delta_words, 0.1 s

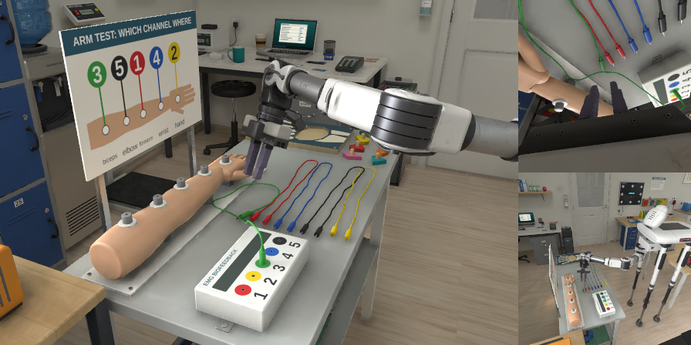R -14 429 923, -30 91 -28, 67 -1 -74, 22. Base. Camera 540, 0 42 91, 100 0 0

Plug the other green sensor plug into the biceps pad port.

R left 2 down 7 near 1 tipaway 0 B500500500
